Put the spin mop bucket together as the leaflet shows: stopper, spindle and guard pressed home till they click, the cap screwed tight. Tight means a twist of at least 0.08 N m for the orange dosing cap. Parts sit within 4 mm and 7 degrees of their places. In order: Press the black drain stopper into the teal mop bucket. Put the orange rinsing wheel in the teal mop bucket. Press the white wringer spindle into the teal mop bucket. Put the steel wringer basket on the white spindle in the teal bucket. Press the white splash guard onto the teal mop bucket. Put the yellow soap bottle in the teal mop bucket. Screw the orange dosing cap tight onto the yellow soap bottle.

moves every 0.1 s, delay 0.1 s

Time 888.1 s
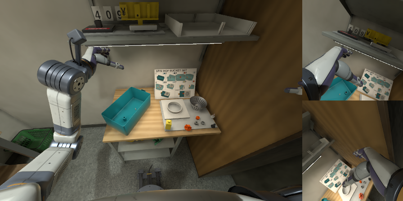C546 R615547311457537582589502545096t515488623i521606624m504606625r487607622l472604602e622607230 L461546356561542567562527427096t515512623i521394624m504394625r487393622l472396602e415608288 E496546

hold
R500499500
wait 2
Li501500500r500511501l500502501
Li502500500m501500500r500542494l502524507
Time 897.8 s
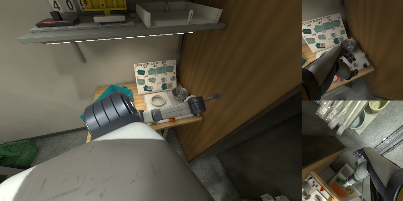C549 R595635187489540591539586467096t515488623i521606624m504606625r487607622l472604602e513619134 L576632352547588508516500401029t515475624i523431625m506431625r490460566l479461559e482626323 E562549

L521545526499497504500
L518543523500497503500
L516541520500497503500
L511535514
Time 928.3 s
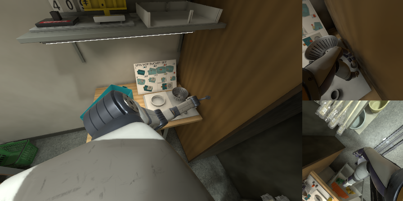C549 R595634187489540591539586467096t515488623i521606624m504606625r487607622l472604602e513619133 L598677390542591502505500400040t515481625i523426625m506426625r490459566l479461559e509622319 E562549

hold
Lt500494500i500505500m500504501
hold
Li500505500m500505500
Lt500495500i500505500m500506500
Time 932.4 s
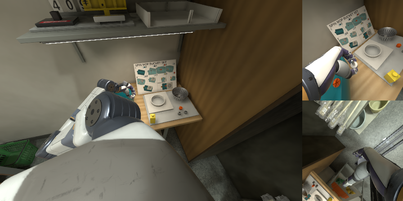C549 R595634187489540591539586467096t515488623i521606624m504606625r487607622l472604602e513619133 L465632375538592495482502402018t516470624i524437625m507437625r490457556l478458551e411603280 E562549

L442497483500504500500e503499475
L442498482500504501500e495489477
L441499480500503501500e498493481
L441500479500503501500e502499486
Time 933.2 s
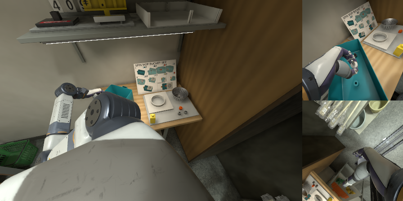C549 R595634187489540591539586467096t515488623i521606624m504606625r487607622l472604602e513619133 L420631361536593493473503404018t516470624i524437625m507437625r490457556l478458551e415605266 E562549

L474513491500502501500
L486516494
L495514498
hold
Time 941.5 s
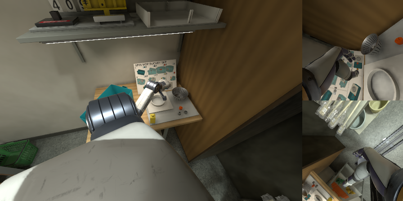C549 R595634187489540591539586467096t515488623i521606624m504606625r487607622l472604602e513619133 L532643405503589546419529449037t515479624i524427625m507427626r490459566l479461560e463632306 E562549

L554519522496506510500e546488536
L554520521496506510500e549485533
L551519519496506510500e547482530
L547517518496506509500e545480528
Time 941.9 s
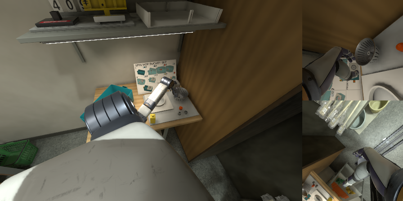C549 R595634187489540591539586467096t515488623i521606624m504606625r487607622l472604602e513619133 L552651413493591541412514454037t515479624i524427625m507427626r490459566l479461560e481627321 E562549

L540515516497505507500e539480524
L534513513498504506500
L526510509498503504500
L520507507498503503500
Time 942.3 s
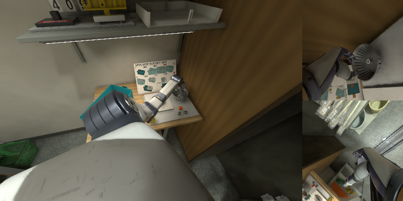C549 R595634187489540591539586467096t515488623i521606624m504606625r487607622l472604602e513619133 L567656419486591538409503459037t515479624i524427625m507427626r490459566l479461560e497619331 E562549

L511504504
hold
hold
L500500499
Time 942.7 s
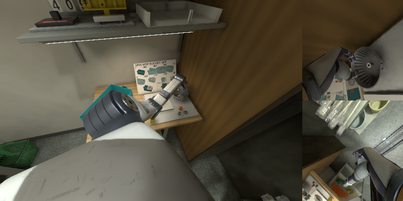C549 R595634187489540591539586467096t515488623i521606624m504606625r487607622l472604602e513619133 L571658421485592537408500461037t515479624i524427625m507427626r490459566l479461560e502615334 E562549

hold
hold
L500511499
L500522497500500501500
L500532496
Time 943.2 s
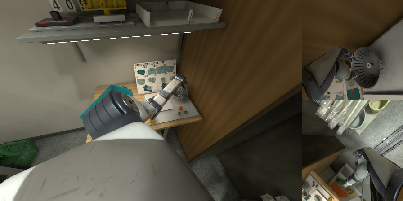C549 R595634187489540591539586467096t515488623i521606624m504606625r487607622l472604602e513619133 L571658421485592537408501461037t515479624i524427625m507427626r490459566l479461560e502615333 E562549

L500533496501499501500
L500534497
L500531498
L500524500
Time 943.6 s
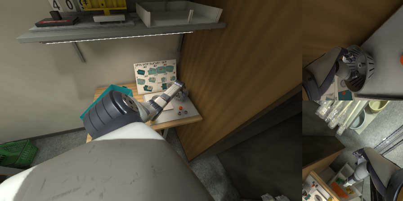C549 R595634187489540591539586467096t515488623i521606624m504606625r487607622l472604602e513619133 L571671419483591537408500460037t515479624i524427625m507427626r490459566l479461560e503616332 E562549

L500517500
L500509500
hold
hold
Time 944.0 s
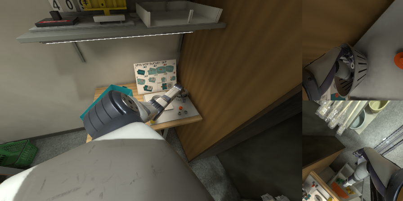C549 R595634187489540591539586467096t515488623i521606624m504606625r487607622l472604602e513619133 L571679419483591537408500460037t515479624i524427625m507427626r490459566l479461560e505615332 E562549

hold
Lt500495500i500505500m500506500
hold
Lt500495500i500505500m500506500
Lt500496500i500505500m500506500
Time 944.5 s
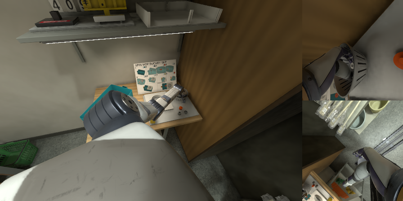C549 R595634187489540591539586467096t515488623i521606624m504606625r487607622l472604602e513619133 L571679419484591538408500460030t515476624i524431625m507431626r490459566l479461560e505616332 E562549

Lt500496500i500505500m500506500
Lt500496500i500506500m500506500
Lt500496500i500506500m500506500
Lt500496500i500506500m500501499
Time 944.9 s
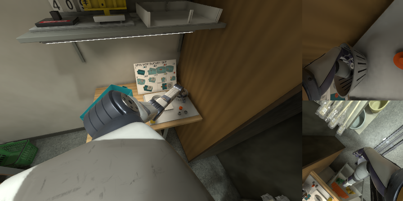C549 R595634187489540591539586467096t515488623i521606624m504606625r487607622l472604602e513619133 L571679419484591538408500460019t515471624i524437626m507438626r490459566l479461560e505616332 E562549

Lt500501500i500506500
Lt500496499i499502499m499504498
Lt500488497i498505498m499509498r500500498l500499498
Lt501483495i498506497m499509497r500500497l501500497
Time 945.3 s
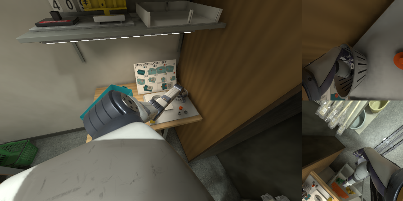C549 R595634187489540591539586467096t515488623i521606624m504606625r487607622l472604602e513619133 L571679419484591538408500460016t515471625i524442626m506439625r490459566l479461560e505616332 E562549

Ll501499497
L500499500t501484495m500508497r500500497l501499497
L500497500i499506498r500500497
L500495501l500500498
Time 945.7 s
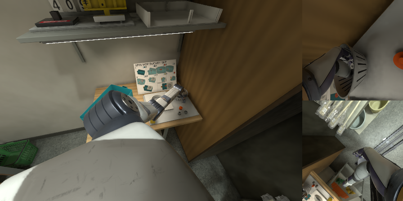C549 R595634187489540591539586467096t515488623i521606624m504606625r487607622l472604602e513619133 L571679419483591538408500460013t515469624i524442625m506440626r490459563l479461557e505616332 E562549

L500489500m500509496r500500497l500500498
L498480499
L491472496m499510496r500499497l500499498
L479467492499500499500t501484495l500499498
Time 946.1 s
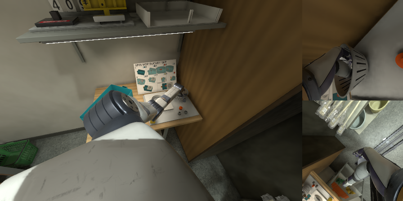C549 R595634187489540591539586467096t515488623i521606624m504606625r487607622l472604602e513619133 L571675419484591538408500460013t515469624i524442625m507440626r490459559l479460553e504616331 E562549

L466470487499499499500t501482494i499508497m499511495r500499498
L455475483499499499500t501480493i498509497m499512494r500499498l500499499e458519484
L449482480499498499500t501479493l500499499
L445483479r499499499
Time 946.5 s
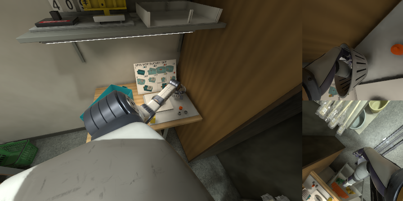C549 R595634187489540591539586467096t515488623i521606624m504606625r487607622l472604602e513619133 L559664414484592537408501460013t516469624i524442625m506440626r490458557l478459551e491623327 E562549

L446484480498498500500m500512494
L445483480498498500500
L446483480498498499500
L445483480e457503478
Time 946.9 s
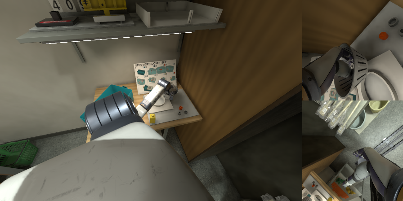C549 R595634187489540591539586467096t515488623i521606624m504606625r487607622l472604602e513619133 L538657406485592535409501458013t516469624i523442625m506441626r490458556l478458551e471627320 E562549

L446483481499498500500e459501478
L445483481498498500500e460498477
L445483482498498499500
L445482482498498499500
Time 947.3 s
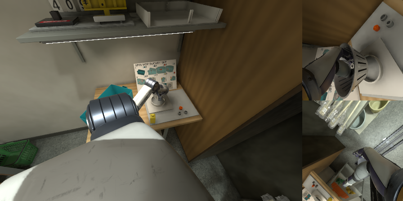C549 R595634187489540591539586467096t515488623i521606624m504606625r487607622l472604602e513619133 L517650399485593534410502456013t516469624i523442625m506441626r489458556l478458551e455628311 E562549

L444482483
L445482483499498500500
L444482483499498500500
L445483483499498499500e472489473
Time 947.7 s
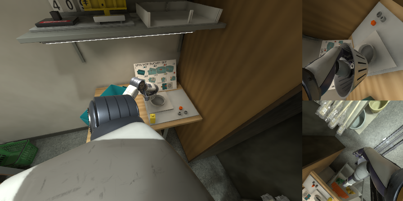C549 R595634187489540591539586467096t515488623i521606624m504606625r487607622l472604602e513619133 L496644392485594532411502454013t516469624i523442625m506441626r489458556l478458551e440624302 E562549

L445484483498498499500t500480493r500499500e474489472
L445486481498498499500e476488471
L445487481e477487470
L444490480499498500500
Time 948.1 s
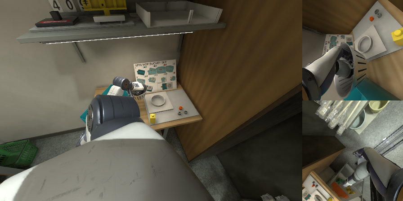C549 R595634187489540591539586467096t515488623i521606624m504606625r487607622l472604602e513619133 L475637385486594530413503452013t515469624i523442625m506441626r490457556l478458551e429620291 E562549

L444492478499498500500
L445494477498498499500
L445496476498498499500
L445498475
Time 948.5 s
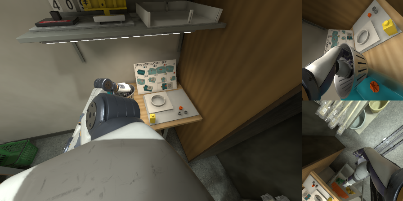C549 R595634187489540591539586467096t515488623i521606624m504606625r487607622l472604602e513619133 L453634377486595529414503450013t515469624i523442625m506441626r490457556l478458551e422614278 E562549

L446499474499498499500e494488469
L447499475499498499500e496489473
L448500476499498499500e496489477
L451500477499498500500
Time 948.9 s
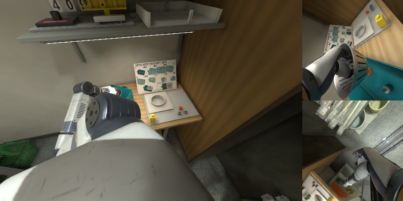C549 R595634187489540591539586467096t515488623i521606624m504606625r487607622l472604602e513619133 L432633367487595527415503448013t515469624i523442625m506441626r490457556l478458551e419609266 E562549

L459503480
L467508485499499500500
L478513490
L489516495t499480493i499508497m499513494
